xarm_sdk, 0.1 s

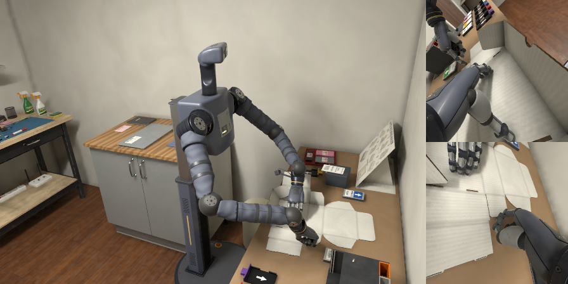R 548 -231 819, -7 -11 -99, 53 84 -13, 0, tips 33 78 94, 25 102 123, 5 40 64, -10 38 58, -22 38 54. L 448 14 803, 1 -1 -100, -11 99 -1, 96, tips 15 29 113, 21 -120 115, 4 -123 113, -12 -123 111, -29 -118 91. Base. Camera 731 -1288 1789, -43 81 -41, 89 44 -7
right.set_servo_cartesian([548.4, -230.7, 818.7, -172.4, 0.0, 147.8])
right.set_gripper_position(0)
right.move_thumb(32.8, 78.2, 94.4)
right.move_index(24.6, 101.8, 123.4)
right.move_middle(5.3, 40.4, 63.8)
right.move_ring(-9.6, 38.0, 58.4)
right.move_little(-21.6, 37.8, 54.5)
left.set_servo_cartesian([448.0, 14.4, 803.0, -179.2, 0.5, -173.9])
left.set_gripper_position(850)
left.move_thumb(15.3, 29.4, 112.8)
left.move_index(21.0, -120.0, 114.5)
left.move_middle(4.5, -123.2, 112.6)
left.move_ring(-12.2, -122.9, 111.2)
left.move_little(-29.0, -118.4, 90.8)
base.move(0.0, 0.0, 0.0)

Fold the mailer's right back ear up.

right.set_servo_cartesian([546.9, -226.3, 804.6, -181.3, -0.4, 148.3])
right.move_thumb(33.6, 77.8, 95.2)
right.move_index(29.0, 110.5, 120.8)
right.move_middle(5.3, 40.5, 63.7)
right.move_ring(-9.6, 38.0, 58.2)
right.move_little(-21.4, 37.9, 54.5)
left.set_servo_cartesian([446.1, 17.3, 787.0, -179.9, -0.1, -174.0])
left.move_thumb(15.0, 17.2, 118.9)
left.move_index(21.0, -115.1, 116.5)
left.move_middle(3.9, -120.0, 114.6)
left.move_ring(-12.3, -122.7, 111.3)
